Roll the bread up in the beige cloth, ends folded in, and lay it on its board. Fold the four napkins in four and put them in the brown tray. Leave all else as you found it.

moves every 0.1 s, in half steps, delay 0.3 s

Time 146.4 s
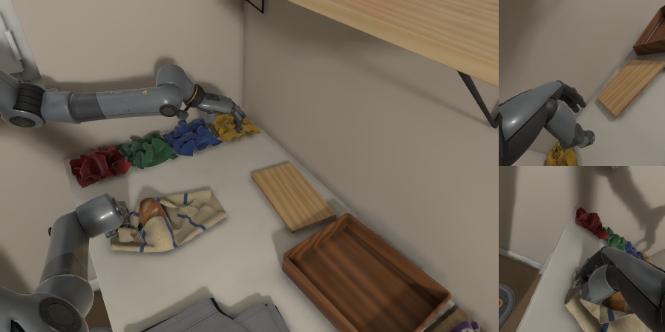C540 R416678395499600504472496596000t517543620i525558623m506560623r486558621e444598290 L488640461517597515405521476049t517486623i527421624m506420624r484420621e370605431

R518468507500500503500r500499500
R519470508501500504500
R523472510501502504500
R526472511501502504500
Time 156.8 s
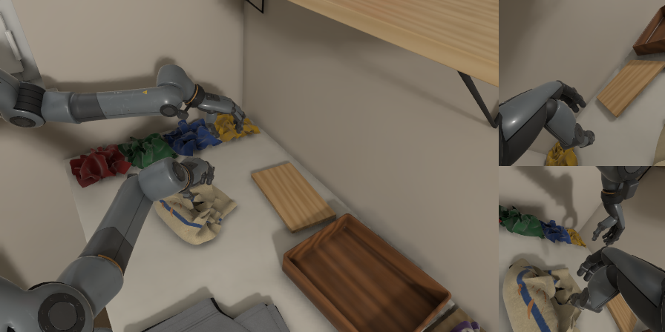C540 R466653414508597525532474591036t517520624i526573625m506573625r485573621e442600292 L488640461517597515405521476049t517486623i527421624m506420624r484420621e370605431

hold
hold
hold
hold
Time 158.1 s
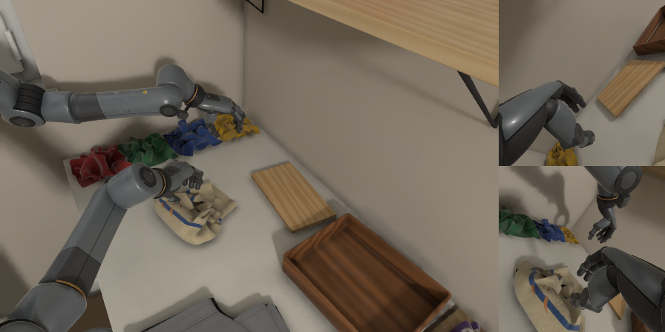C540 R461652410513596526542471586036t517520624i526573625m506573625r485573621e432606287 L488640461517597515405521476049t517486623i527421624m506420624r484420621e370605431

R498500501t516562457i505545474m500561476r494561477
Rt489549465i503523482r496541480
Rt484527481i501509491m500515487r498517488
Ri500504496m500506494r499508493
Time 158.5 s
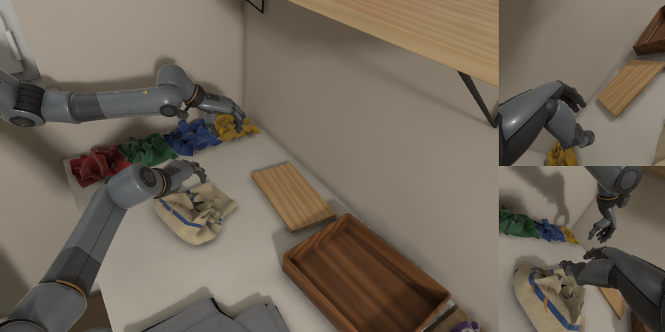C540 R461652410513596526542471586045t573565601i531628611m506627622r482610620e432606287 L488640461517597515405521476049t517486623i527421624m506420624r484420621e370605431

Rt496503498r499506494
hold
Rm500501499 L500498500
R500498500m500499500r500501499e502510499 Le500508503
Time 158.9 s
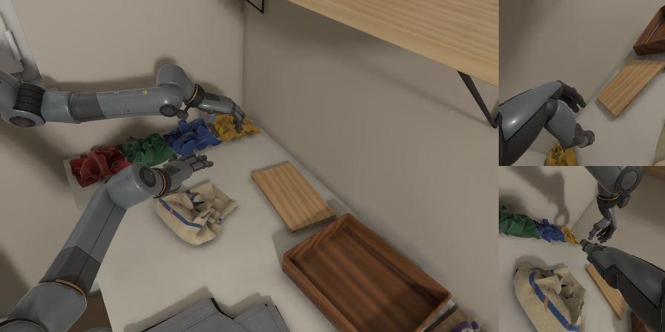C540 R461652410513596526542471586029t560602574i533642597m506653602r478642600e432606288 L488640461517597515405521476049t517486623i527421624m506420624r484420621e370605431

Rm500499500e505516496 Le501516504
Rt500499500e508516497 Le501518504
Re510516497 Le502518506
R500498500t499500500e510520497 Le502522506
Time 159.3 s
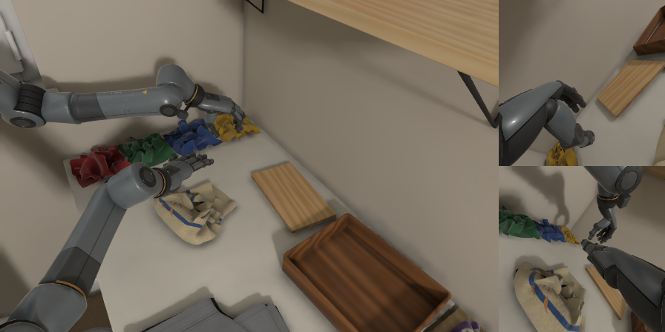C540 R460652410512596527542471586028t559603574i533643597m506653602r478644597e432607288 L488640461517597515405521476049t517486623i527421624m506420624r484420621e370605431

Re510524497 Le503526508
Re513526497 Le503528508
Re514528499 Le504530509
Re514530499 L500498500e504532509
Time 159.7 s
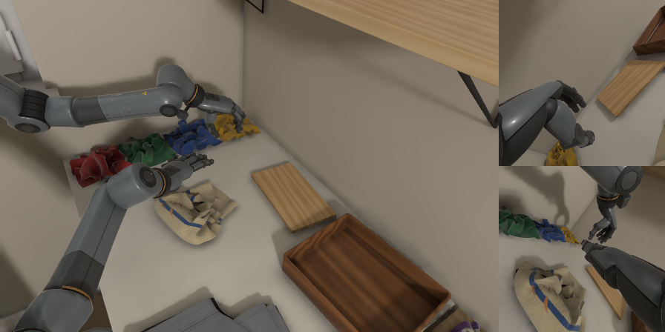C540 R460651410512596527542471586028t558603574i533643597m506652601r478644597e434611287 L488640461518597515405521476049t517486623i527421624m506420624r484420621e370610432

Re514530499 Le506532511
Re516530501 Le507532510
R500498500e514530502 Le507532510
Re512532503 Le507532510
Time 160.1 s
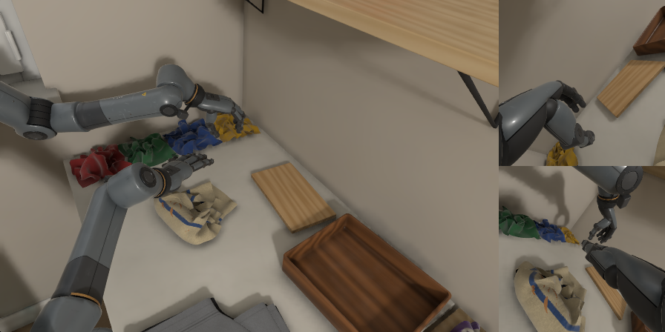C540 R460652410513596526542471586028t558603574i533643597m506652601r478644597e436617287 L488640461518597515405521476049t517486623i527421624m506420624r484420621e371616434

Re514532505 Le509532508
Re515530503 Le509532508
Re515530503 Le510530510
Re514530505 Le510530510
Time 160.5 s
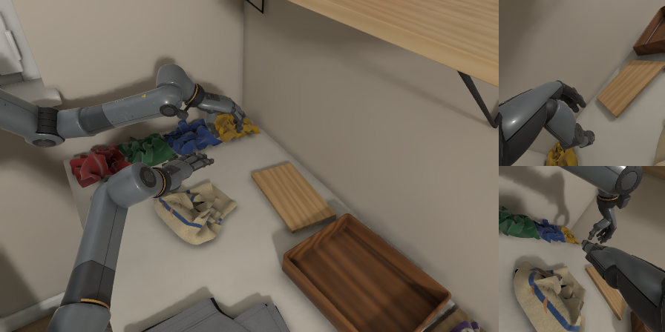C540 R460651410512596526542471586028t557603574i533643597m506652601r478644597e439624287 L488640461518597515405521476049t517486623i527421624m506420624r484420621e372623436

R500500500e514530505 Le512530509
Re513530507 Le512530509
Re513530507 Le512530509
R500500500e512526506 Le510524507
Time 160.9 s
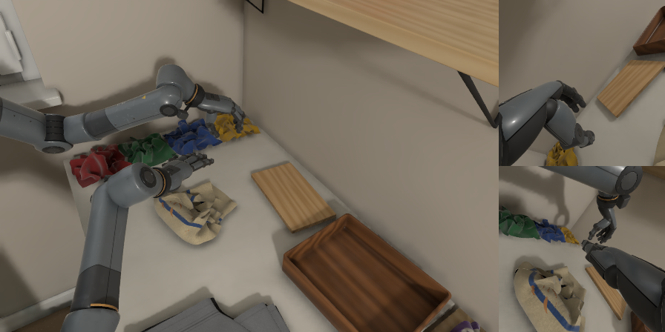C540 R460651410512596526541471586028t557603574i533643597m506652601r478644597e442631288 L488640461518597515405521476049t517486623i527421624m506420624r484420621e374630438

Re509518506 L499500498e509518506
Re508514504 Le505514504
Re505512504 Le505512504
R500502500
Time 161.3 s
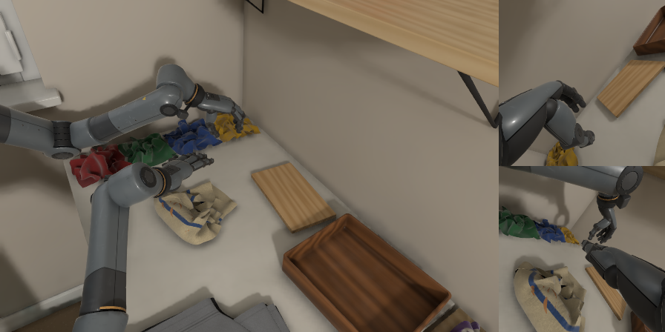C540 R461651410513596526541471586028t557603574i533643597m506652601r478644597e446638289 L488640461518597515405521476049t517486623i527421624m506420624r484420621e377637440

Re501506502 Le504506502
hold
hold
hold
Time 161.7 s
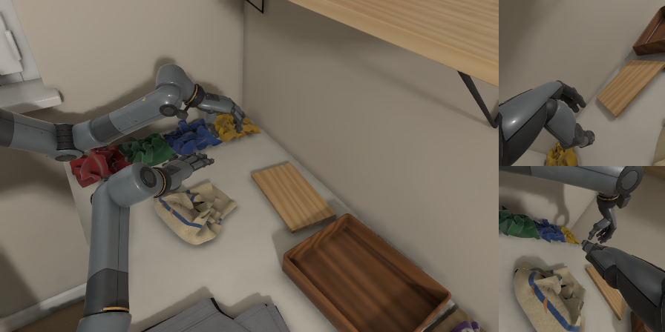C540 R461652410513596526541471586028t557603574i533643597m506652601r478644597e446640290 L488640461518597515405521476049t517486623i527421624m506420624r484420621e378639440

hold
R485514497502506499500 L500502500
R471526492505512496500
R466528491506516495500
R464528490505516496500
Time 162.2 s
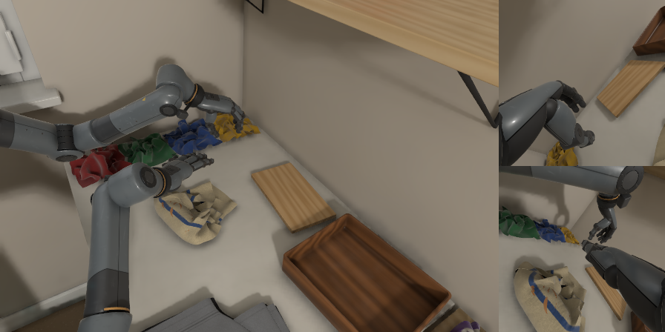C540 R461652410513596526541471586028t557603574i533643597m506652601r478644597e447640290 L488640461518597515405521476049t517486623i527421624m506420624r484420621e378639440

R466530491505514496500
R466530491505514496500
R466530491505514496500
R467532490505514496500
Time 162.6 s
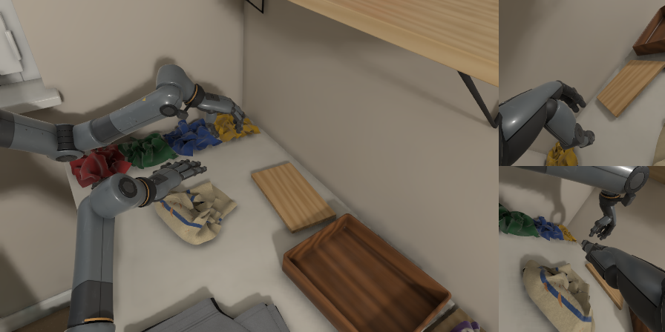C540 R454657408518594528550467580028t557603574i533643597m506652601r478644597e439647288 L488640461517597515405521476049t517486623i527421624m506420624r484420621e378639440

R470532487505514496500
R472532486506512495500
R477536487506510495500e472512483
R482538489504510495500e477508487
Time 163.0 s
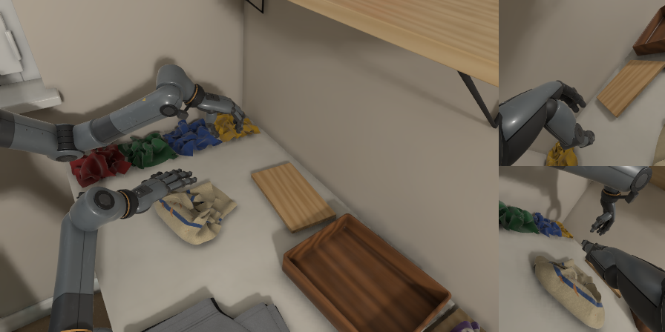C540 R447664406523592530557462573028t557603574i533643597m506652601r478644597e429653287 L488640461517597515405521476049t517486623i527421624m506420624r484420621e378639440

R487538493502506496500e483506488
R491538494
R496526495
hold
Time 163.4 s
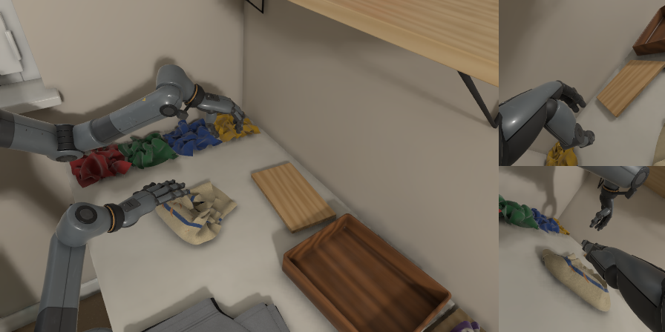C540 R442671403530590531562457566028t557603574i533643597m506652601r478644597e423656284 L488640461517597515405521476049t517486623i527421624m506420624r484420621e378639440

hold
hold
hold
hold
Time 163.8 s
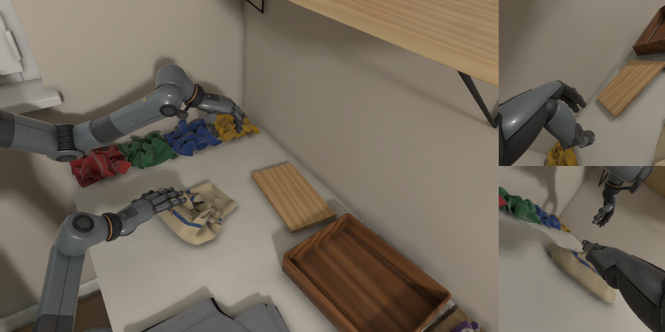C540 R441676403530590532562456565028t557603574i533643597m506652601r478644597e421656282 L488640461518597515405521476049t517486623i527421624m506420624r484420621e378639440

R503500500
R504500502
R503500500
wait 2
R500502500
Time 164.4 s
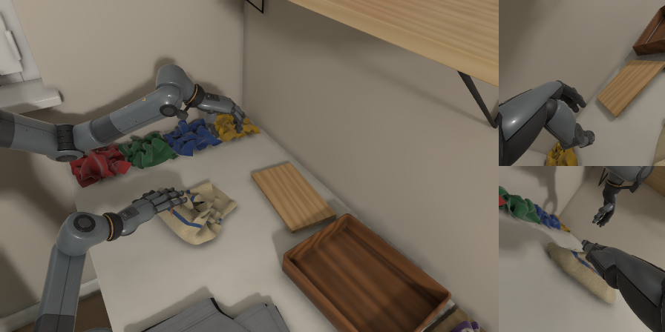C540 R441676403530590532562456565028t557603574i533643597m506652601r478644597e421656282 L488640461518597515405521476049t517486623i527421624m506420624r484420621e378639440

R500506500
R500510500
R499512498
R499512498
R497512500
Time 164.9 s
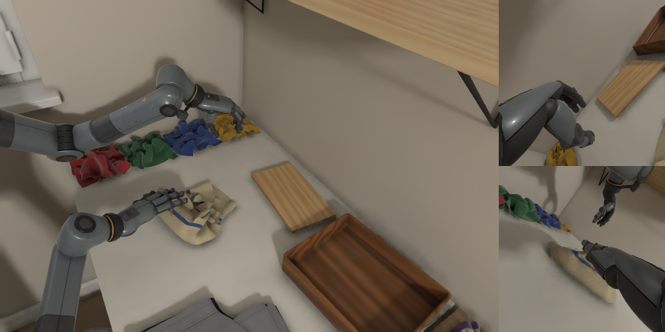C540 R441677403530590532562456565028t557603574i533643597m506652601r478644597e421656282 L488640461517597515405521476049t517486623i527421624m506420624r484420621e378639440

R498512501
R500510500
R500510500
R499512498
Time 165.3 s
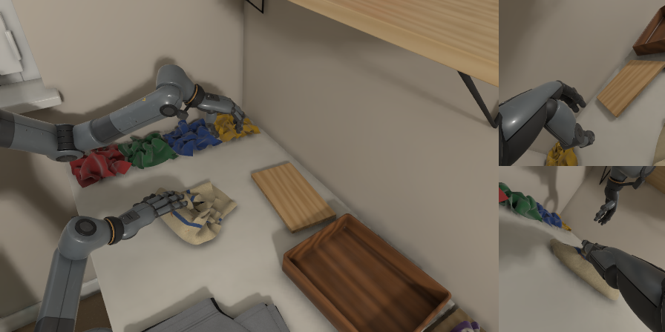C540 R441680403530590532562456565028t557603574i533643597m506652601r478644597e420656282 L488640461517597515405521476049t517486623i527421624m506420624r484420621e378639440

R499510498
R500510500
R500512500
R500512500
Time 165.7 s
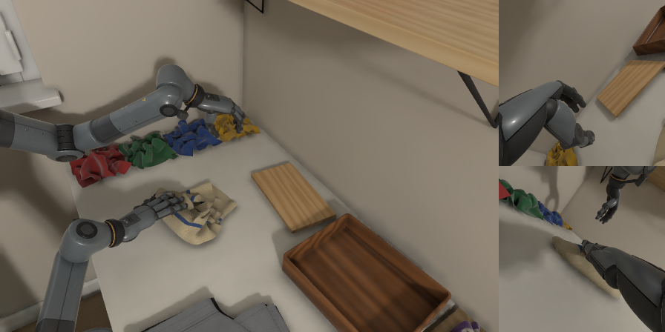C540 R441682403530590532562456565028t557603574i533643597m506652601r478644597e419656282 L488640461518597515405521476049t517486623i527421624m506420624r484420621e378639440

R500508500
hold
hold
Re510496500
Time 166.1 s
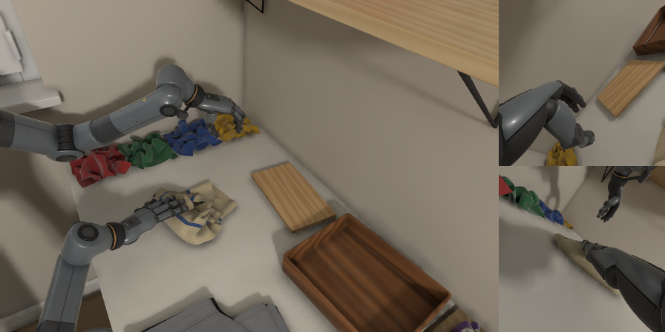C540 R441685403530590532562456565028t557603574i533643597m506652601r478644597e419657281 L488640461517597515405521476049t517486623i527421624m506420624r484420621e378639440

Re538486501
Re565474506
Re574464511
Re572460515
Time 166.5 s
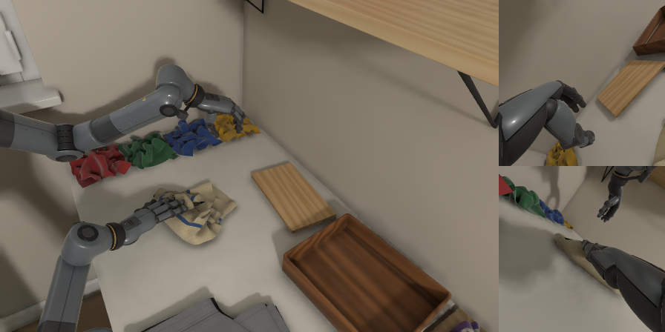C540 R441685403530590532562456565028t557603574i533643596m506652601r478644597e420656282 L488640461518597515405521476049t517486623i527421624m506420624r484420621e378639440

R502498499e570456519
R500498500e565454523
R501498502e561452527
R501498502500500500500e553454527
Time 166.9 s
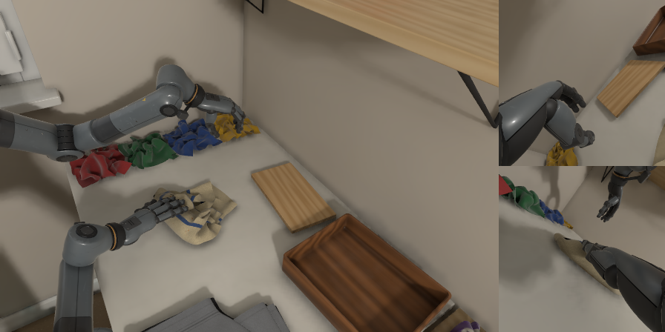C540 R441685403530590532562456565028t557603574i533643596m506652601r478644597e435649284 L488640461518597515405521476049t517486623i527421624m506420624r484420621e378639440

Re532472516
R500500500
hold
hold
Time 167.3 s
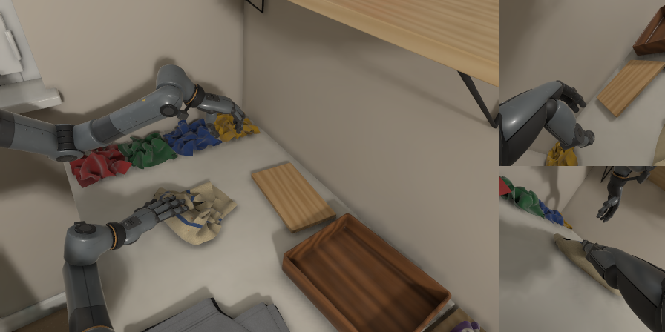C540 R441685403531590532562456565028t557603574i533643596m506652601r478644597e448639289 L488640461517597515405521476049t517486623i527421624m506420624r484420621e378639440

hold
R499500498498500501500
R494498495496500505500
R492496493493500508500
R496498495
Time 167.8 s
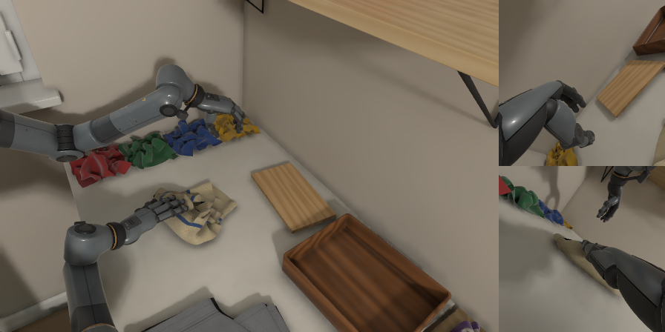C540 R441685403530590532562456565028t557603574i533643596m506652601r478644597e449638290 L488640461518597515405521476049t517486623i527421624m506420624r484420621e378640440

R499502498
R499504498
hold
R500504500i500499501
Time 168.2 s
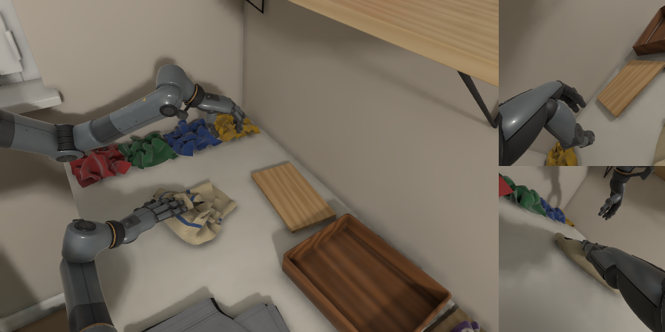C540 R440684402527592529563461567028t557603574i533643596m506652601r478645596e449638290 L488640461518597515405521476049t517486623i527421624m506420624r484420621e378640440

Rr500498502
R500502500i500498501
Ri500498502
Rr500497503
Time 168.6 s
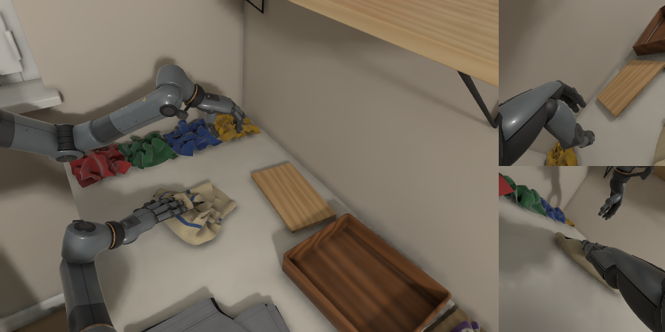C540 R440685402527592529563460566028t557603574i533644595m506652601r478646595e449638290 L488640461518597515405521476049t517486623i527421624m506420624r484420621e378640440

hold
R503504500r500497504
R505504504
R506502505i500498502
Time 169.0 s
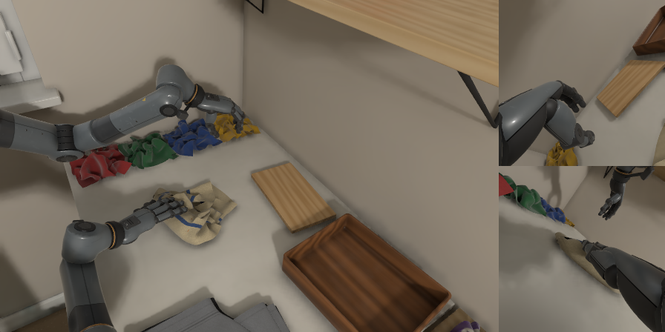C540 R440685402527592529563460566028t557603574i533643596m506652601r478645596e449638289 L488640461518597515405521476049t517486623i527421624m506420624r484420621e378640440

R506502505
R505502504
R505502504
R506504505
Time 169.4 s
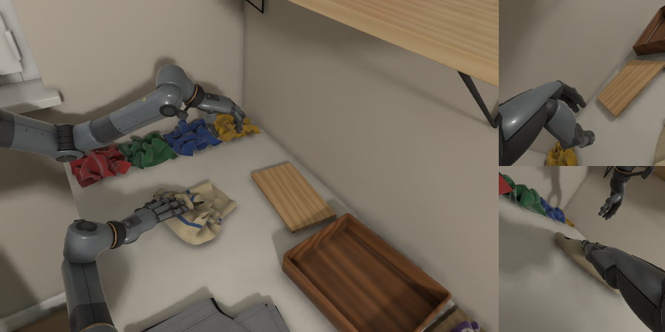C540 R441685402527592529563460566028t557603574i533643596m506652601r478645597e449638290 L488640461518597515405521476049t517486623i527421624m506420624r484420621e378640440

R506502505
R507502502i500500501
R507502502
R508504504
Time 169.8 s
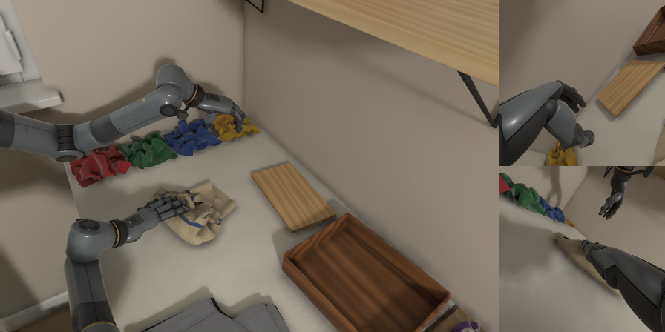C540 R442685403527592529563460567027t557603574i533642597m506652601r478644598e449638290 L488640461518597515405521476049t517486623i527421624m506420624r484420621e378640440

R506504505r500499501
R506502505
R508502504r500499500
R508504504r500500499
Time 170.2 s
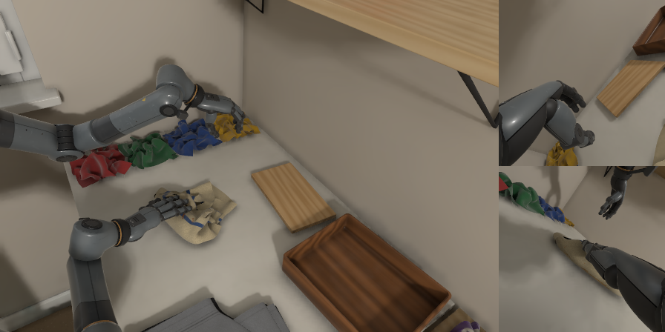C540 R443685404527592529563460566028t557603574i533644596m506652601r478643598e449638291 L488640461518597515405521476049t517486623i527421624m506420624r484420621e378640440

R505502504r500501499
R505502504i500498501r500502498
R506502505
R506502505
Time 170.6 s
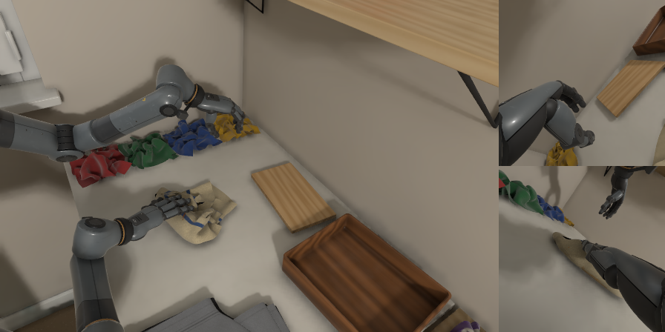C540 R444685405527592529563460566028t557603574i533643596m506652601r478642598e449638291 L488640461518597515405521476049t517486623i527421624m506420624r484420621e378640440

R506500505i500501499
R505500504
R504500505
R504502505
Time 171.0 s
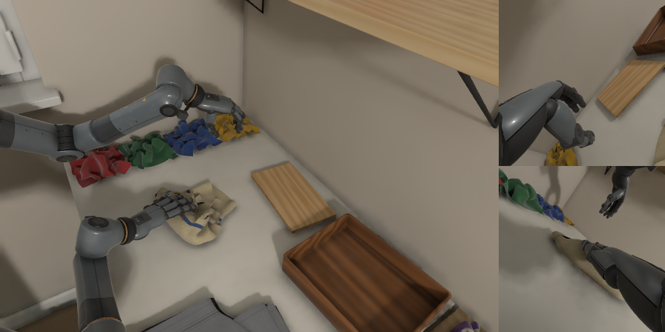C540 R445686406527592529563461567027t557603574i533641597m506652601r478644597e450638292 L488640461517597515405521476049t517486623i527421624m506420624r484420621e378640440

R505502504
R505504504
R505504504
R505502504
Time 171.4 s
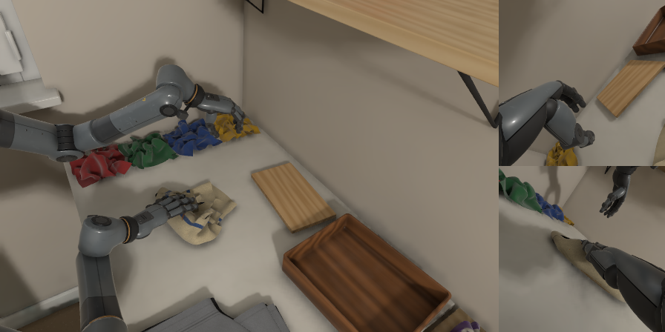C540 R446686407527592528563461567028t558603574i533642596m506652601r478644597e450638293 L488640461518597515405521476049t517486623i527421624m506420624r484420621e378640440

R508504504t500500501
R508504504
R505502504
R505504504498500501500
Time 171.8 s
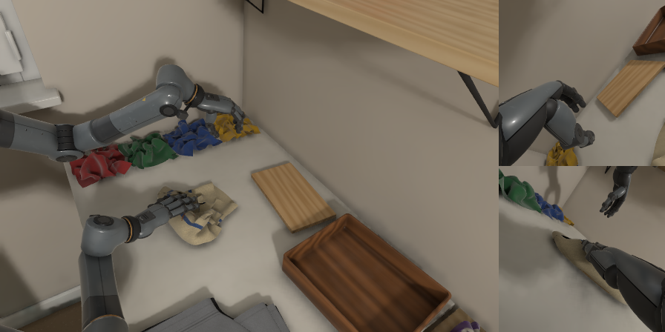C540 R447686408527592529563460567028t558603574i533642596m506652601r478644597e450638293 L488640461518597515405521476049t517486623i527421624m506420624r484420621e378640440

R505504504t499500500
R507504502t500500499
R508504504t499501500
R508504504
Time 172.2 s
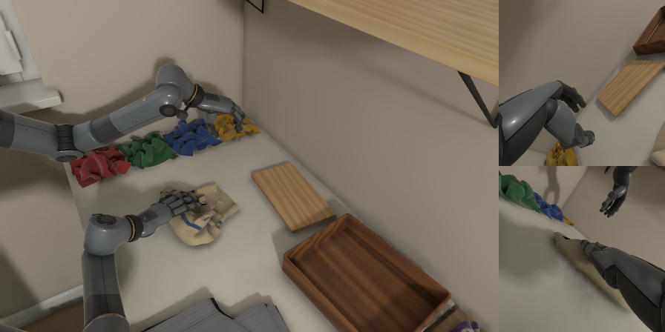C540 R449687408527592529563460567028t559603574i533642596m506652601r478644597e450637293 L488640461518597515405521476049t517486623i527421624m506420624r484420621e378640440

R506502505
R505504504
R507504502t498501500
R507504502
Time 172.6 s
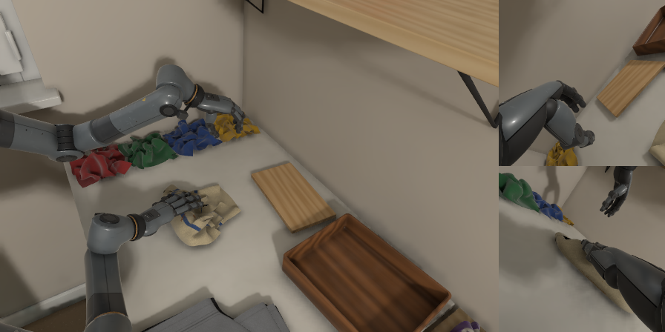C540 R450687409527592529563460567028t559603574i533642596m506652601r478644597e450637294 L488640461518597515405521476049t517486623i527421624m506420624r484420621e378640440

R507504502
R504502502t499500501
Rt500500501
hold
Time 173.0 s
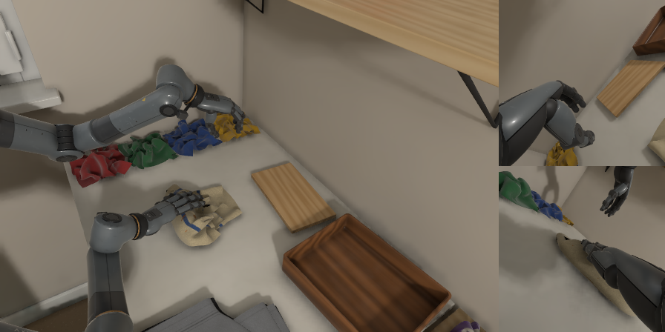C540 R451687410527592529563460567028t558603574i533642596m506652601r478644597e450637295 L488640461518597515405521476049t517486623i527421624m506420624r484420621e378640440

hold
R502482499498500501500t498501500
R506462498497500502500
R509452496495498504500t499500500
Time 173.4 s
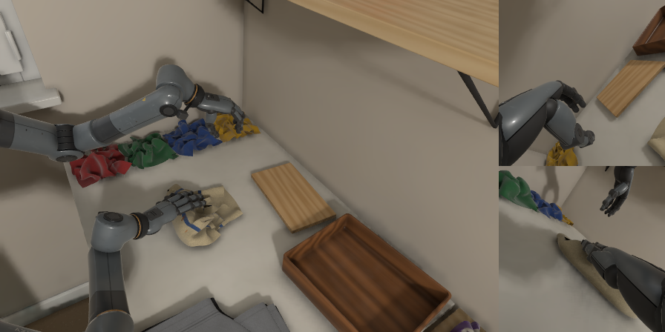C540 R451687411527592529563461567028t559603574i533642596m506652601r478644597e450637295 L488640461518597515405521476049t517486623i527421624m506420624r484420621e378640440

R514452492492494503500t501500500e526468491
R519454488494490505500t501500500e531460484
R523456485494490505500
R525458483494490505500
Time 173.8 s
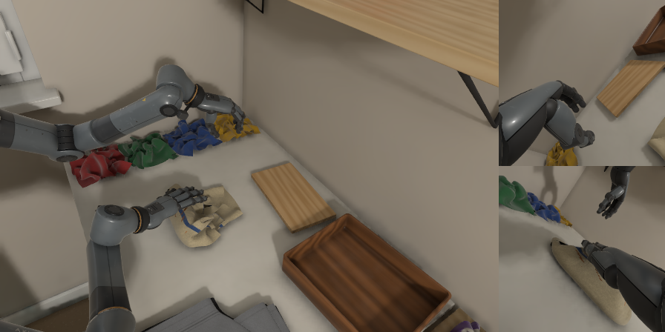C540 R453680410525593527564463568027t557603574i533642596m506652601r478644597e452635294 L488640461518597515405521476049t517486623i527421624m506420624r484420621e378640440

R525460483494488505500
R528458484494488505500
R528460484492488506500
R529462483492488506500e523446477
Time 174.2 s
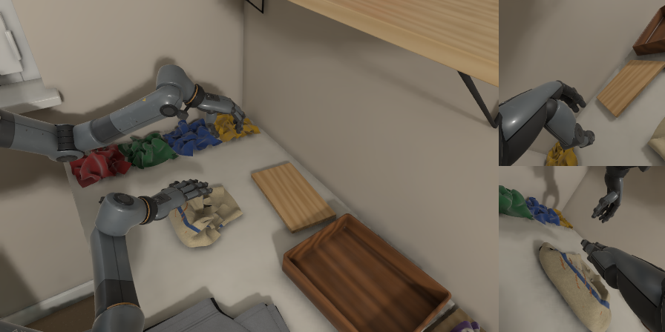C540 R457671407520595524559469574028t559603574i533642596m506652601r478644597e458626289 L488640461517597515405521476049t517486623i527421624m506420624r484420621e378640440

R531464481494486505500e521444474
R534466482494484505500e517444472
R535470480494480505500e513444475
R540472480492480503500e513438477
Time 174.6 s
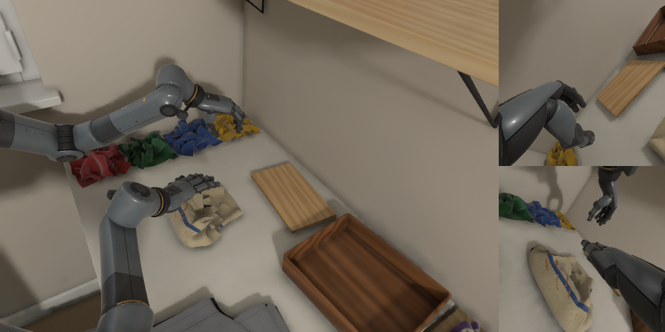C540 R463663403514597520553475581028t558603574i533642596m506652601r478644597e463616284 L488640461518597515405521476049t517486623i527421624m506420624r484420621e378640440

R540474480492480503500
R540474480492480503500
R538476481494482505500
R523484487495488504500
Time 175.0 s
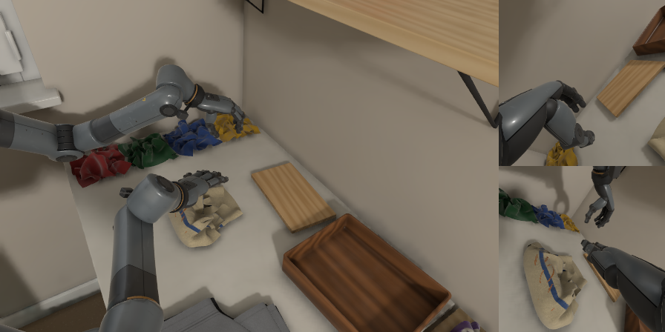C540 R471656398508598517541481589028t558603574i533642596m506652601r478644597e466603278 L488640461518597515405521476049t517486623i527421624m506420624r484420621e378639440

R506494495498496501500
hold
R500500500
hold
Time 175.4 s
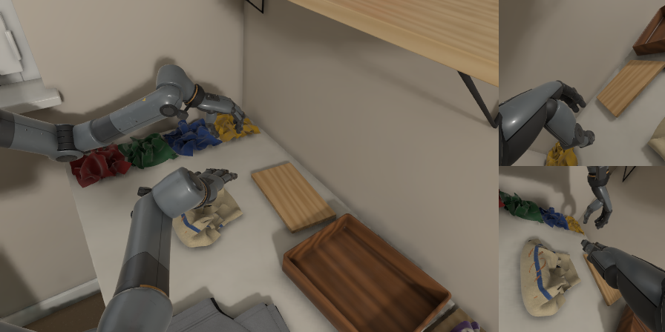C540 R478651395504599513530486594028t558603574i533642596m506652601r478644597e468592276 L488640461517597515405521476049t517486623i527421624m506420624r484420621e378639440

Rt508494504i499496505m500498502r500500501
Rt522468520i498486514m500488511r501495506
Rt514438538i497472523m500478517r502486512
Rt481415545i497471520m500469518r503472520
Rt441415530i498481511m500472512r503476516
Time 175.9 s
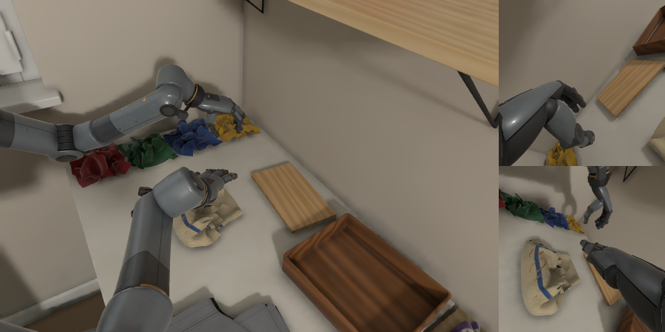C540 R478651395504599513530486594029t563600576i533640599m506651603r478644597e468592276 L488640461517597515405521476049t517486623i527421624m506420624r484420621e378639440

Rt448446513i499489506m500480507r502483509
Rt466472499m500487502r501487505
Rt487487497
hold
